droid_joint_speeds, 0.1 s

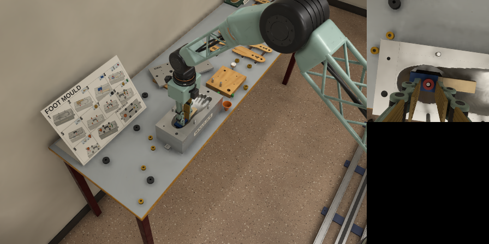R joints 8 57 81 0 42 -8, 936 -132 113, 0 0 -100, 0 -100 0, 31. Torso joints 204. Base. Camera 427 577 1187, 36 -50 -79, -81 -59 1

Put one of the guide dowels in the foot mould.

[0.00, -0.15, 0.03, 0.00, 0.11, 0.00, 0.82, 0.001, 0.000, 0.000, 0.00]
